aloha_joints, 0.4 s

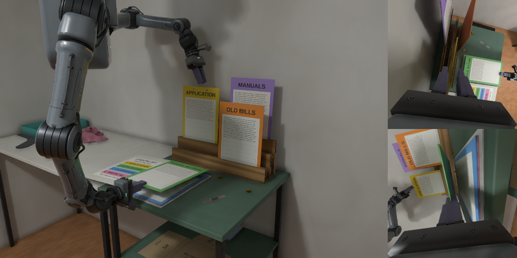R joints -16 21 -75 65 47 41 -64, 172 -20 59, 74 67 -7, -6 -5 -100, 2. L joints 115 69 -121 111 -56 11 -94, 497 317 418, 25 -35 -91, -74 -67 5, 24. Torso joints 692. Base. Camera 143 -1180 595, 20 94 -26, 98 -21 -1
[2.008, 1.211, -2.107, 1.931, -0.971, 0.199, -1.641, 0.25, -0.272, 0.375, -1.303, 1.127, 0.819, 0.710, -1.112, 0.02, 0.692, 0.000, 0.000, 0.000]

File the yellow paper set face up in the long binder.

[1.972, 1.209, -2.115, 1.930, -0.937, 0.175, -1.647, 0.25, -0.273, 0.343, -1.284, 1.066, 0.823, 0.752, -1.100, 0.00, 0.692, 0.000, 0.000, 0.000]
